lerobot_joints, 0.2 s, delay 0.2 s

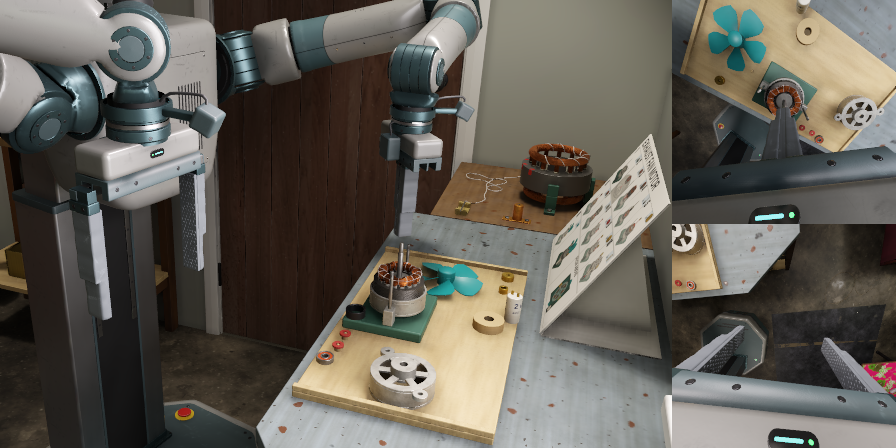R joints -24 123 31 122 -63 77 -135, 457 -376 263, 0 0 -100, 0 -100 0, 128. L joints 109 31 -103 114 -77 80 -47, 528 108 179, 0 0 -100, 79 -61 0, 0. Torso joints 647. Base. Camera 994 -867 635, -48 79 -39, 84 53 4
{"right_j1.pos": -24.5, "right_j2.pos": 123.0, "right_j3.pos": 31.4, "right_j4.pos": 122.4, "right_j5.pos": -63.0, "right_j6.pos": 76.6, "right_j7.pos": -134.8, "right_grip.pos": 100, "left_j1.pos": 108.7, "left_j2.pos": 30.9, "left_j3.pos": -103.5, "left_j4.pos": 114.0, "left_j5.pos": -76.7, "left_j6.pos": 80.2, "left_j7.pos": -47.4, "left_grip.pos": 0, "t1.pos": 647.1, "forward.pos": 0.0, "left.pos": 0.0, "turn_left.pos": 0.0}

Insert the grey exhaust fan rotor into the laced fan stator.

{"right_j1.pos": -24.5, "right_j2.pos": 123.1, "right_j3.pos": 31.4, "right_j4.pos": 122.4, "right_j5.pos": -63.0, "right_j6.pos": 76.6, "right_j7.pos": -134.8, "right_grip.pos": 100, "left_j1.pos": 107.8, "left_j2.pos": 30.8, "left_j3.pos": -104.0, "left_j4.pos": 114.3, "left_j5.pos": -77.9, "left_j6.pos": 79.4, "left_j7.pos": -47.1, "left_grip.pos": 0, "t1.pos": 647.1, "forward.pos": 0.0, "left.pos": 0.0, "turn_left.pos": 0.0}
